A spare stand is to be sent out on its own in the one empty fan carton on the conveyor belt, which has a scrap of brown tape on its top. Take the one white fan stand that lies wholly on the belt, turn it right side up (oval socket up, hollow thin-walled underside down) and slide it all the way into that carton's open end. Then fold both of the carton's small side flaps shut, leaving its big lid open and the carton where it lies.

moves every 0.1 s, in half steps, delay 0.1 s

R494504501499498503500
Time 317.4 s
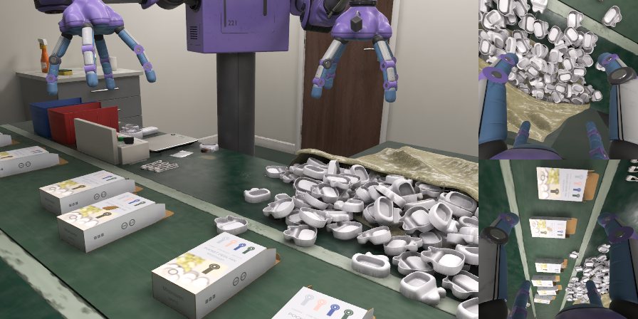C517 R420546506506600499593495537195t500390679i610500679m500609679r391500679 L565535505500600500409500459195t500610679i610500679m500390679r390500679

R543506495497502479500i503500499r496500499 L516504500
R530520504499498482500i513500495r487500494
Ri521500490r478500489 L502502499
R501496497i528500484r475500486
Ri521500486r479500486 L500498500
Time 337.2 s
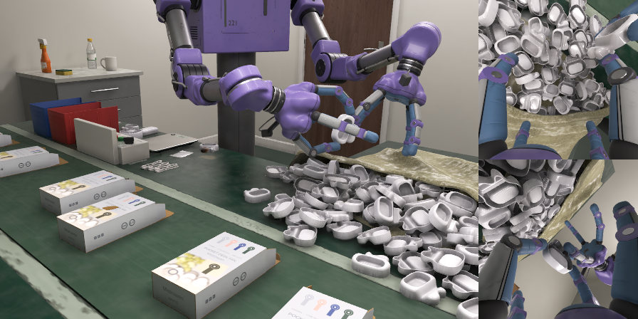C517 R559560506587540529536408518067t500457679i632500668m500544679r364500666 L591572524464592483417460461195t500610679i610500679m500390679r390500679

L512502480
L510500476
L507498476
L505496477
L501496477
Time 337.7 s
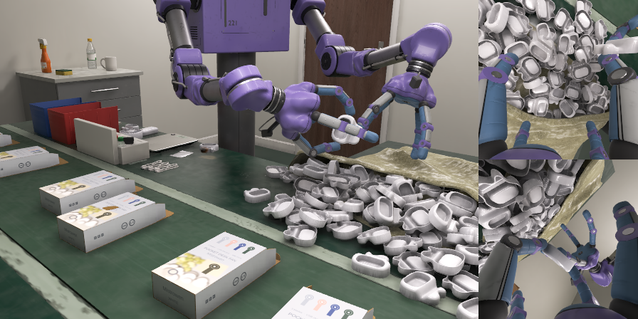C517 R559560506587540529536408518067t500457679i632500668m500544679r364500666 L594572519464592483417460461195t500610679i610500679m500390679r390500679

L498494476
L497494479
L495494482
L498496488
L503500494
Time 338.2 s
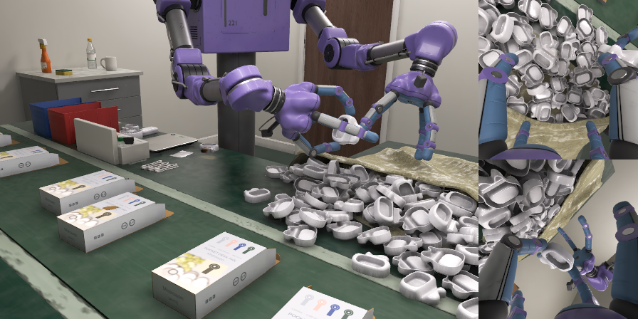C517 R559560506587540529536408518067t500457679i632500668m500543679r364500666 L594571513464592483417460461195t500610679i610500679m500390679r390500679

L515502503
L522502511
L520502512
L515502508
L509502504
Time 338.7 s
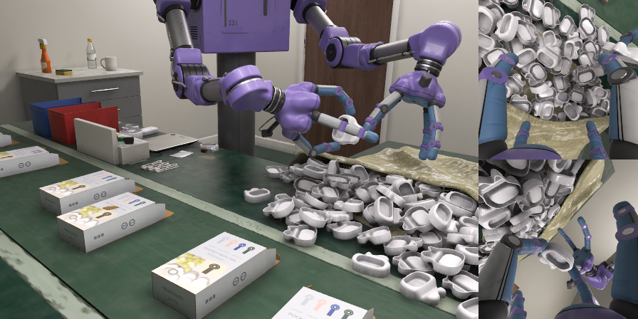C517 R559560506587540529536408518067t500457679i632500668m500543679r364500666 L598571514464592482417460461195t500610679i610500679m500390679r390500679

hold
hold
hold
R496500500 L503492501
R489502501500502504500 L508480502
R467508502501510511500 L515460508
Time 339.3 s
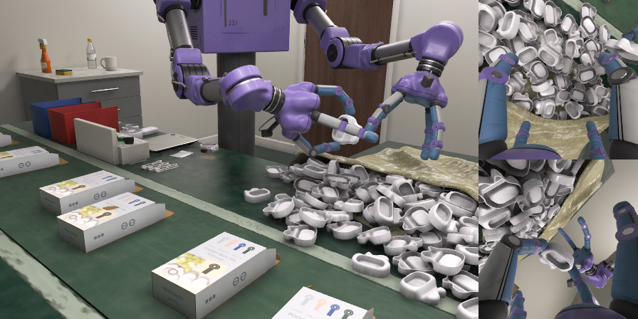C517 R558560506587540529537409518067t500457679i632500668m500543679r364500666 L599570515464592482417460461195t500610679i610500679m500390679r390500679

R445514503502516517500 L522446511
R424520503502520524500 L525436512
R415524503502522529500 L527434512
R412524505502524529500 L526434511
R412524505504524528500 L524440510
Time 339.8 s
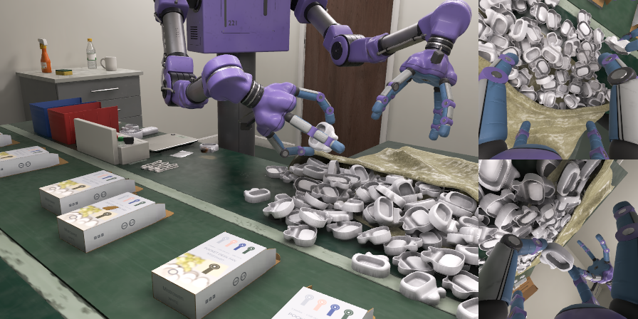C517 R540566505581557514557418509067t500457679i632500668m500543679r364500666 L605555518464592482417460461195t500610679i610500679m500390679r390500679

R411526503504524528500 L518456508
R411526503502524529500 L512474505
R411526503503524530500 L504488503
R411524503503524530500
R413524504505524529500
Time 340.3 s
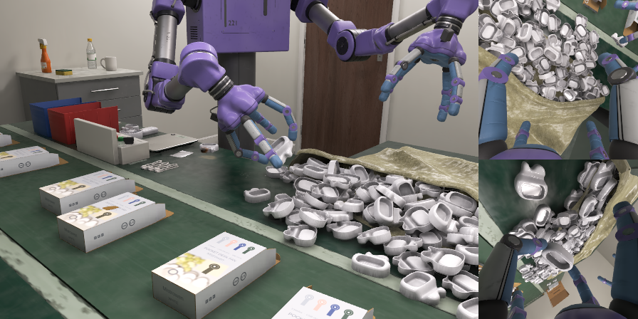C517 R518572505566575499575434493067t500457679i632500668m500543679r364500666 L608546520464592482417460461195t500610679i610500679m500390679r390500679

R413526504505522529500
R412526502503522530500
R412526502503524530500t500504499m501496499
R412526502503524530500
R412528502503524530500
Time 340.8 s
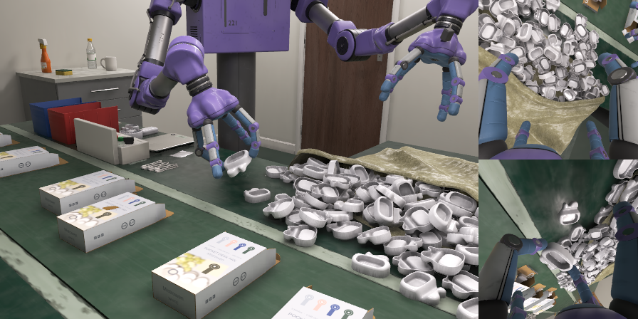C517 R491580505539591488587459471067t500457679i632500668m500544679r364500666 L608546520464592482417460461195t500610679i610500679m500390679r390500679

R412528502503524530500
R412526502503526530500
R412526502503524530500
R412526502503524530500
R415526503502524529500
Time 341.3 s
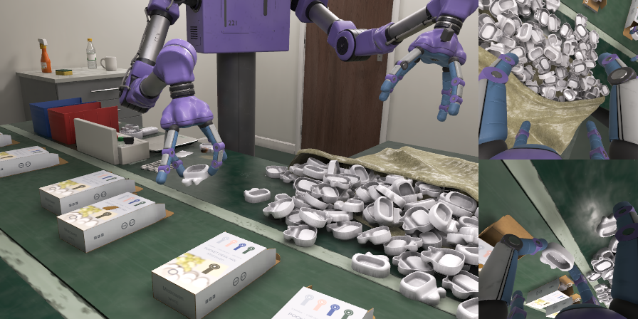C517 R466588505510598484586483451067t500457679i632500668m501544679r364500666 L608546520464592482417460461195t500610679i610500679m500390679r390500679

R421526502504522528500
R439520501503518521500
R461512499501512515500
R482506501
R496502500
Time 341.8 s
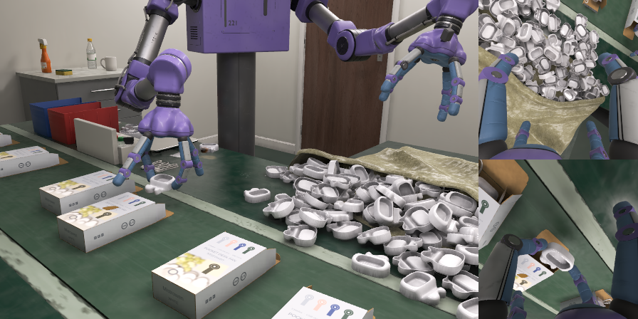C517 R449593505489598485578500437067t500457679i632500668m501544679r364500666 L608546520464592482417460461195t500610679i610500679m500390679r390500679

hold
hold
R499504498498500501500t500503499m499496499
R495512496t500502499i502500499m499497499r497500497
R492522493i503500498r496500497
R489530488500502500500i503500498r495500496
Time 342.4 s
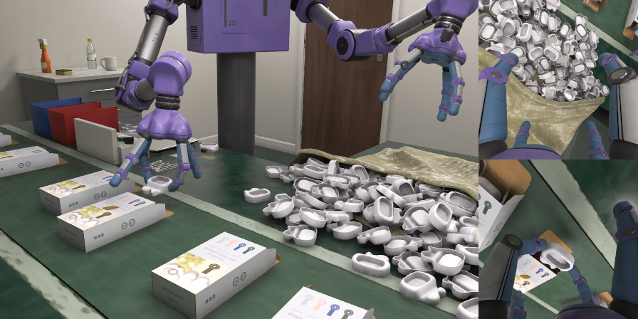C517 R448595504488598485578500437067t500457679i633500667m500544679r365500667 L608546520464592482417460461195t500610679i610500679m500390679r390500679

R485532485i503500498m500497499
R485530485498500501500t500502500i503500498r496500497
R488524486i503500498
R490522490i503500498m500498499r497500497
R493518492t500502499
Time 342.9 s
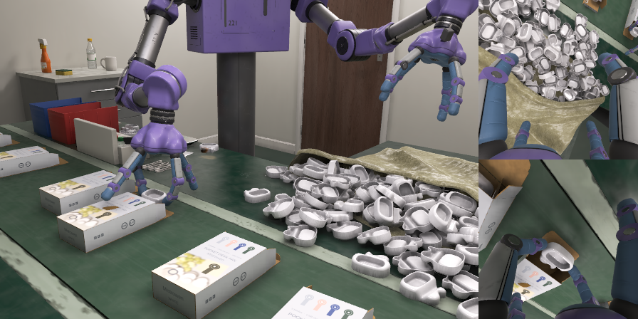C517 R445602501487598484578500437068t500457679i638500664m500544679r360500663 L608546520464592482417460461195t500610679i610500679m500390679r390500679

R495516496r499500499
R499512498i501500499r501500501
R500508500t500501500m500498500r501500501
R500506500m500499500
R500506500t500499500i499500501m500501500r499500499
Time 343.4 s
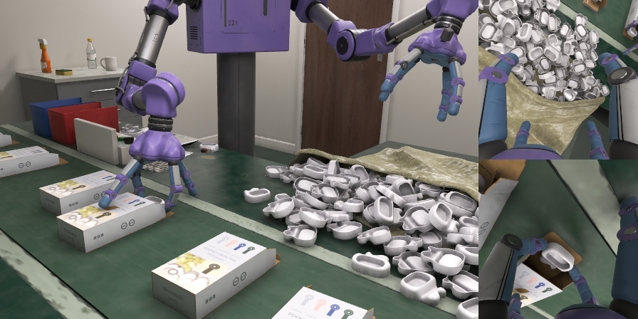C517 R444606500488598484578500437068t500457679i640500663m500545679r359500662 L608546520464592482417460461195t500610679i610500679m500390679r390500679

Rt500497500i499500501m500503500
Rt500496500m500504500
hold
Rt500498500
hold
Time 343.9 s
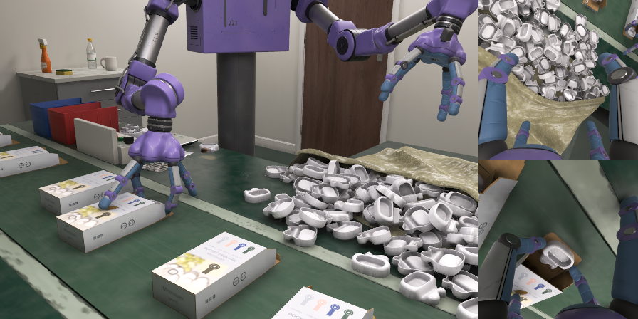C517 R444606500488598485578500437076t500453679i640500663m500548679r358500661 L608546520464592482417460461195t500610679i610500679m500390679r390500679

hold
hold
R501498502
R502492504
R508484511500500500500i499500501
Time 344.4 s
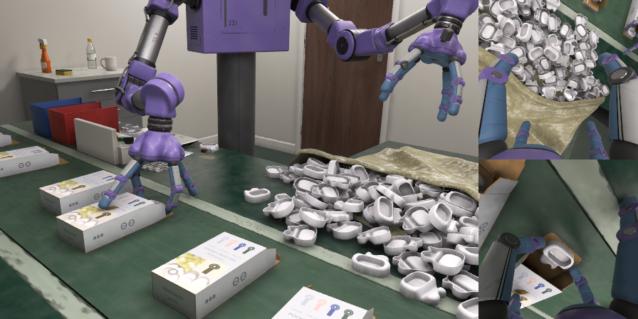C517 R444605500488598485578500437077t500452679i639500663m500549679r358500661 L608546520464592482417460461195t500610679i610500679m500390679r390500679

R520480523504500498500t500499500i500501500
R536478542507500496500i503500497r498500498
R553482560510500493500i505500496r497500497
R561484569512500489500i506500495r497500497
R563486570514500488500r497500498
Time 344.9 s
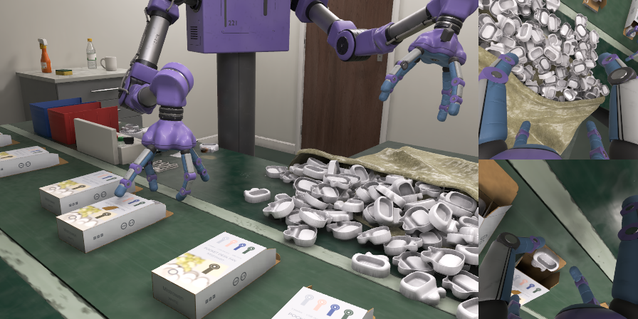C517 R454600513493599491578499437078t500451679i645500659m500549679r356500659 L608546520464592482417460461195t500610679i610500679m500390679r390500679

R563490570517500489500
R562498571518500488500i502500498
R560508568519500485500
R554518562519500485500
R538530545516500487500
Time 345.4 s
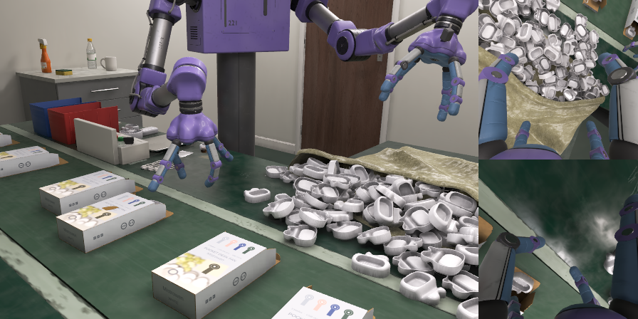C517 R470601532504600505578500437078t500451679i644500659m500549679r354500658 L608546520464592482417460461195t500610679i610500679m500390679r390500679

R523536526511500492500
R507532508
R498522496
R490510490
R488502486
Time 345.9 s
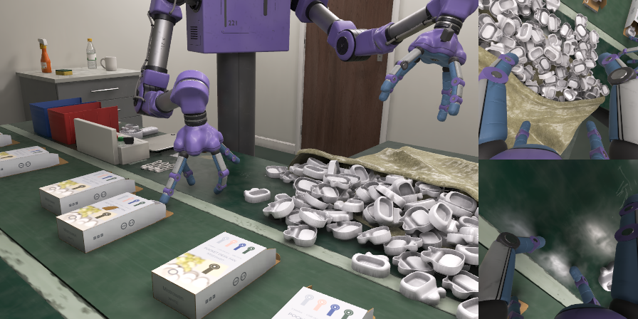C517 R472607534508599511578501437078t500451679i644500659m500549679r354500658 L608546520464592482417460461195t500610679i610500679m500390679r390500679

R488496486
R489496488
R491496487
R492496489
R490496490
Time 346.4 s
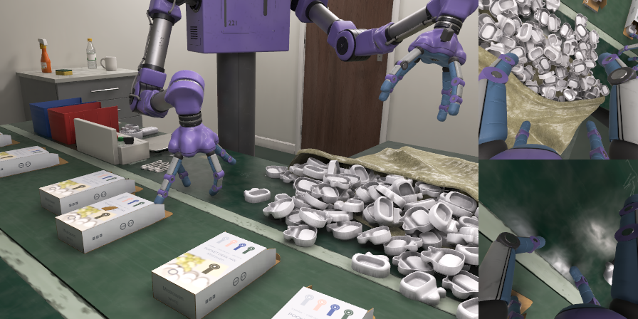C517 R469606531508599511578500437078t500451679i644500659m500549679r354500658 L608546520464592482417460461195t500610679i610500679m500390679r390500679

R489498488
R489498488
R489498488
R489498488
R488500486
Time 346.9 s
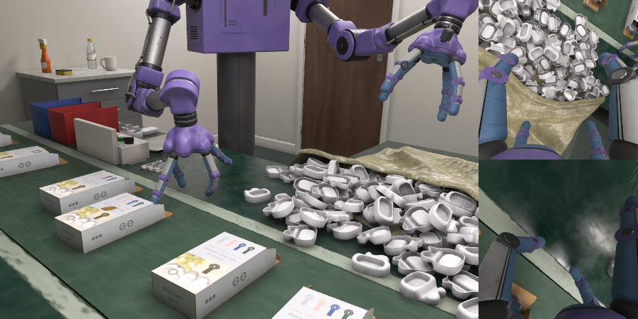C517 R466606527508599511578501437078t500451679i644500659m500549679r354500658 L608546520464592482417460461195t500610679i610500679m500390679r390500679

R486502483
R486504483
R485506481
R483506482
R483504482
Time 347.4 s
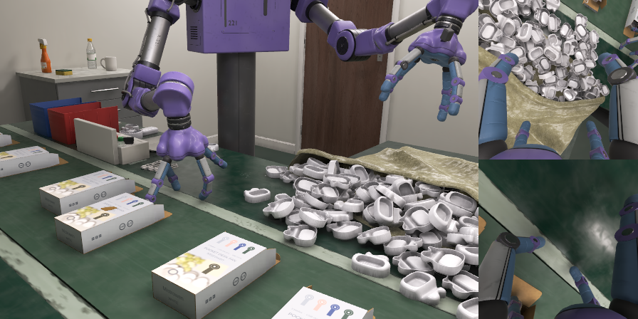C517 R463607523508599511578501437078t500451679i644500659m500549679r354500658 L608546520464592482417460461195t500610679i610500679m500390679r390500679

R485502481499500498500
R485500481
R484500484
R487500484
R489502488
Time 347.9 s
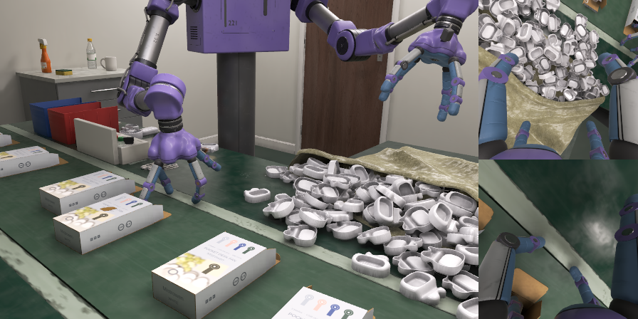C517 R459607518509599511578500437078t500451679i644500659m500549679r354500658 L608546520464592482417460461195t500610679i610500679m500390679r390500679

R493502492
Rt500495500m500505500
R507498510t500483500m500517500
R519496522499500503500t500476500m500524500
R530488534494500506500
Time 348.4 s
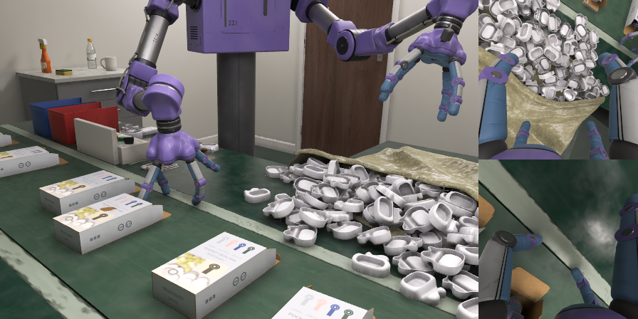C517 R460607519508599510578500437109t500435679i644500659m500563679r354500658 L608546520464592482417460461195t500610679i610500679m500390679r390500679

R534480538490500507500
R520472523484500513500
R497468499482500517500
R470478466484500516500
R446494438487500514500
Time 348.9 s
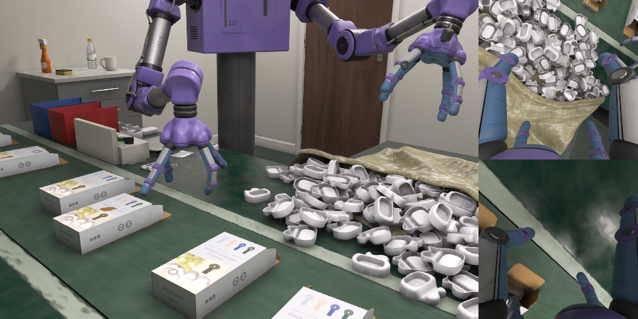C517 R461600520497600496577500437128t500426679i644500659m500574679r354500658 L608546520464592482417460461195t500610679i610500679m500390679r390500679

R436504423490500510500 L499500498
R437506425490500507500
R450506441492500507500
R466504462493500504500
R483500482
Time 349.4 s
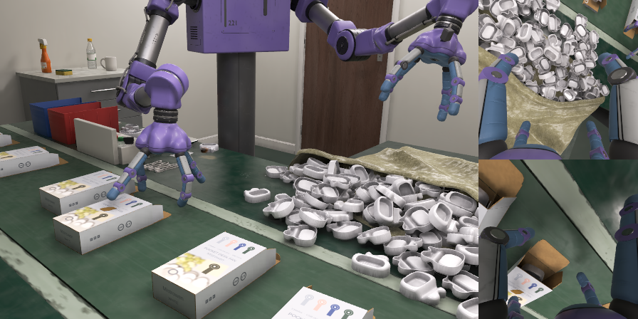C517 R447602503490599489577500437128t500426679i644500659m500574679r354500658 L608546520464592482417460461195t500610679i610500679m500390679r390500679

hold
hold
hold
hold
R497504495
R494506489
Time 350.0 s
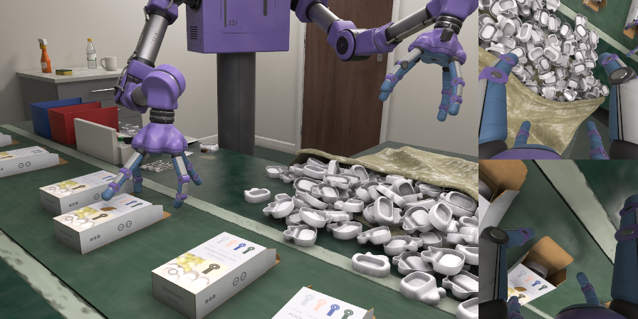C517 R446602503490599488577500437128t500426679i644500659m500574679r354500658 L608546520464592482417460461195t500610679i610500679m500390679r390500679

R488508482
R484508475
R478508473
R479504475
R483500482
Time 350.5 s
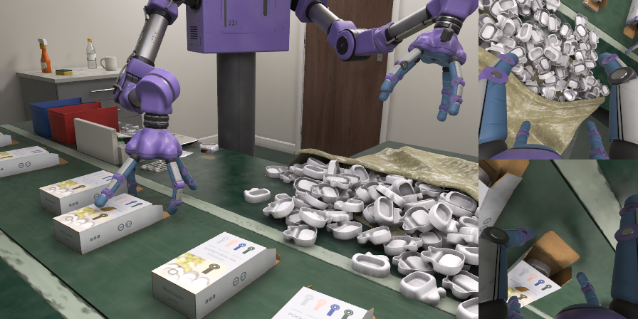C517 R443604497490599488577500437128t500426679i644500659m500574679r354500658 L608546520464592482417460461195t500610679i610500679m500390679r390500679

R490500490
hold
R499500498
Rt500506500i502500498m500494500
Rt500512500m500488500
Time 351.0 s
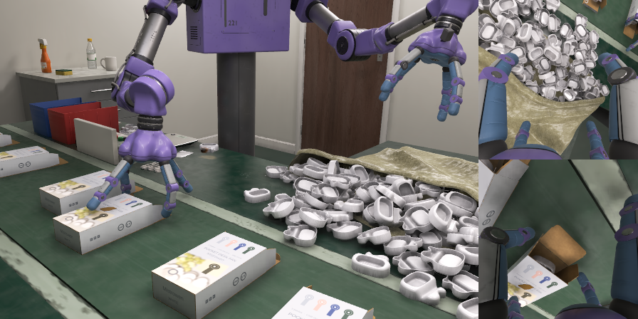C517 R440604494490599488577500437126t500427679i644500659m500573679r354500658 L608546520464592482417460461195t500610679i610500679m500390679r390500679

Rt500512500m500488500
Rt500512500m500488500
Rt500512500m500487500
Rt500513500m500487500
Rt500513500m500487500
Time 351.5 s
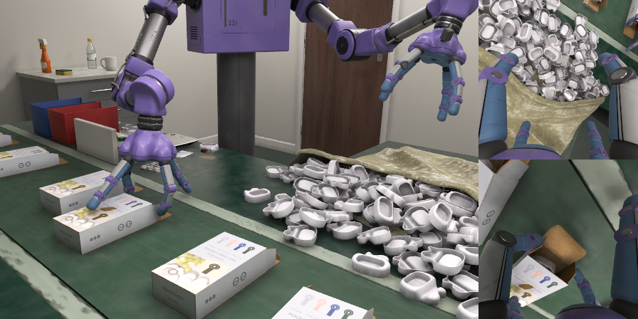C517 R440604494490599488577500437086t500448679i643500660m500553679r354500658 L608546520464592482417460461195t500610679i610500679m500390679r390500679

Rt500513500m500487500
Rt500513499m500487499
Rt500513499m500486499
Rt500502499m500497499
Rt500511495i501500499m500482493r502500502
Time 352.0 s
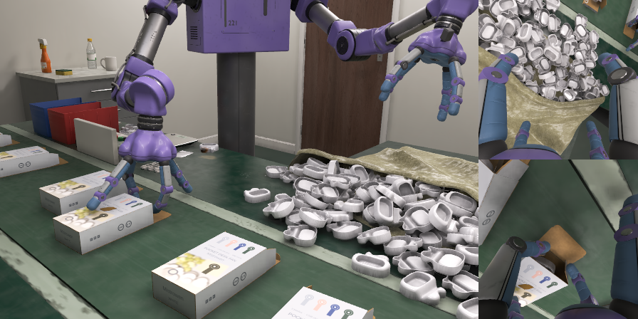C517 R440604494490599488577500437050t500466679i643500660m500536679r354500658 L608546520464592482417460461195t500610679i610500679m500390679r390500679

Rt500504500i503500497m500495500r500500499
Rt500501502i503500497m500499502
Rt500497502m500504502
Rt500510495i501500499m500484493r499500499
Rt500501500i503500497m500499500r495500496
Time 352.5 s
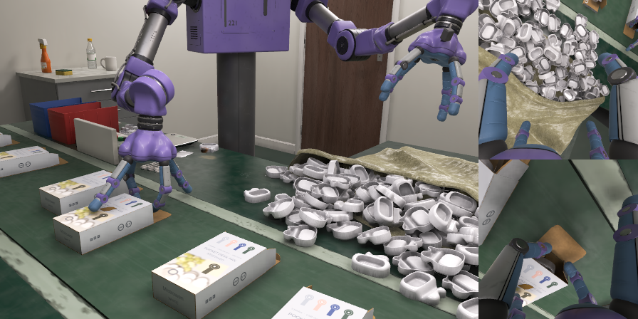C517 R440604494490599488577500437036t500472677i642500661m500527677r359500662 L608546520464592482417460461195t500610679i610500679m500390679r390500679

Rt500506498i502500498m500491497r497500497
Rt500494503i504500496m500507504r495500495
Rt500496502i505500496r495500496
Rt500496502r495500496
Rm500503501r495500496
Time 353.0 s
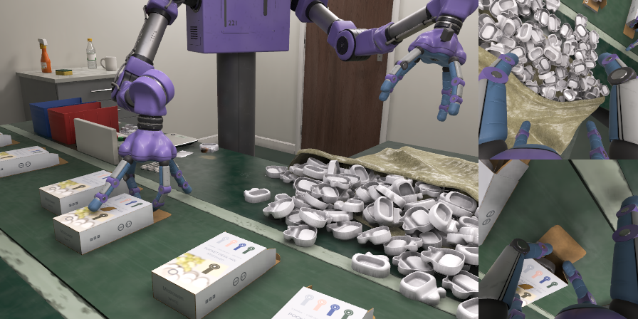C517 R440604494490599488577500437038t500470679i643500661m500528679r355500659 L608546520464592482417460461195t500610679i610500679m500390679r390500679

Rt500503500m500498500
R498500496t500505498i501500499m500492497r501500500
R494500494t500503500i502500498m500497500r500500499
R494500494t500505498i500500499m500493497r503500502
R494500494t500498501i503500497m500503501r498500499
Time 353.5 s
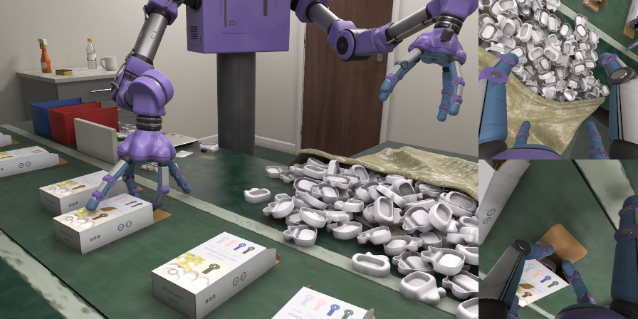C517 R440604494490599488577500437030t500474678i643500660m500524678r355500658 L608546520464592482417460461195t500610679i610500679m500390679r390500679

Rt500501500i502500498m500498499r500500501
R497500495t500501499i500499500m500497499r506500505
R498500496t500502499i497500502
R496500497i497500503m500498500r507500506
R497500499r508500506
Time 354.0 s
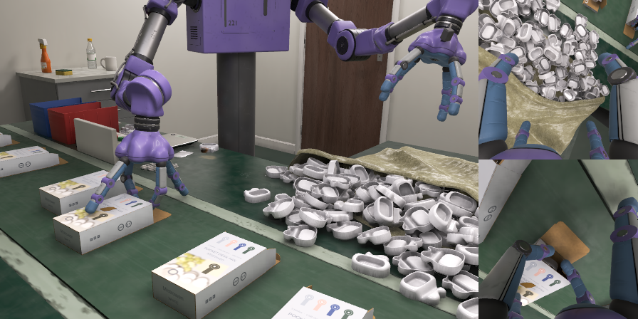C517 R439604492490599488577500437025t500476677i636500666m500521676r361500663 L608546520464592482417460461195t500610679i610500679m500390679r390500679

Rm500501501r506500504
Rr501500501
Rm500501500r502500501
R501500502t500499501i499500500m500502500r503500502
R505496504t500480507i502500499m500521507r500500499
R507490510t500444509i506500495m500559509r492500494
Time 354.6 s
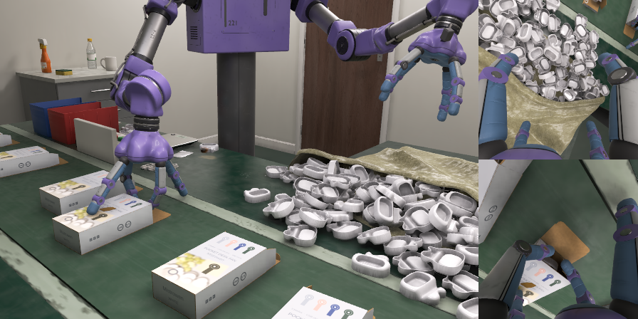C517 R439603493490599488577500437028t500475678i636500666m500523677r367500668 L608546520464592482417460461195t500610679i610500679m500390679r390500679

R517476518t500430503i509500492m500577502r488500490
R523460526t500443495i507500494m500565494r490500492
R529438532t500468493
R528424535t500485495
R528416535
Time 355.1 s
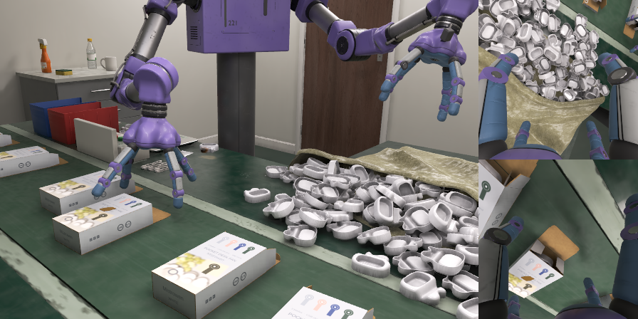C517 R444593499490599487577499437194t500394680i646500658m500607680r354500658 L608546520464592482417460461195t500610679i610500679m500390679r390500679

R528420530
R521438523
R513460516
R507480508 L500500500
R503492501
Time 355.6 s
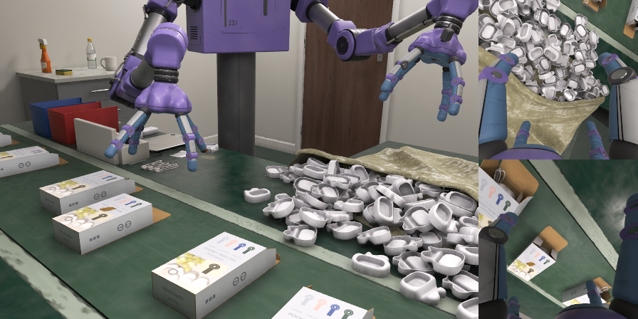C517 R450576506490599487577499437195t500390679i646500657m500609679r354500658 L608546520464592482417460461195t500610679i610500679m500390679r390500679

hold
hold
hold
hold
hold
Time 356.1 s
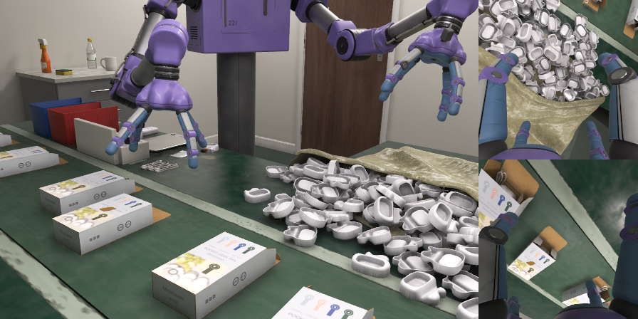C517 R450576506490599488577500437195t500390679i646500657m500609679r354500658 L608546520464592482417460461195t500610679i610500679m500390679r390500679

hold
hold
hold
hold
hold
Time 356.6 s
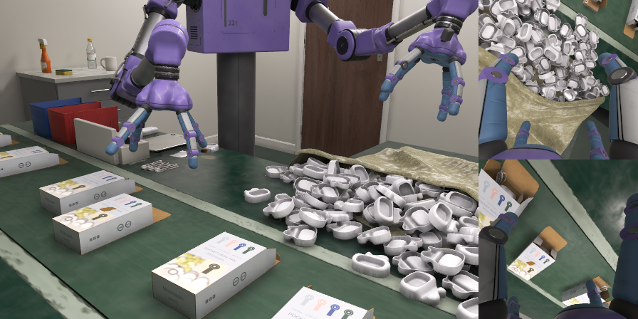C517 R450576506490599488577500437195t500390679i646500657m500609679r354500658 L608546520464592482417460461195t500610679i610500679m500390679r390500679

done
